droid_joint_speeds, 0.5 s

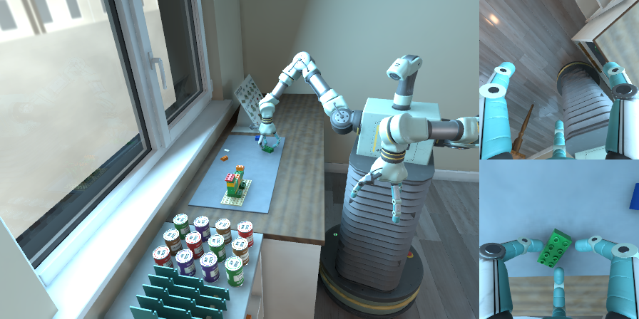R joints 44 144 -103 114 -74 47 -41, -44 -617 32, 0 0 -100, -95 32 0, 54, tips 0 -35 136, 30 18 136, -30 17 136. L joints 118 6 -98 72 -100 115 -63, 510 -16 240, 0 0 -100, 0 -100 0, 142, tips 0 82 147, 71 -41 147, -71 -41 147. Torso joints 232. Base. Camera 1325 -52 841, -75 -41 -51, -44 89 -7

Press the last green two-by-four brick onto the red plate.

[0.00, -0.02, -0.02, 0.00, -0.01, -0.04, 0.03, 0.62, 0.000, 0.000, 0.000, 0.000, 0.000, 0.000, 0.000, 0.000, 0.000, 0.00, 0.00, 0.00, 0.00, 0.00, 0.00, 0.00, 0.00, 0.000, 0.000, 0.000, 0.000, 0.000, 0.000, 0.000, 0.000, 0.000, 0.000, 0.000, 0.000, 0.000]
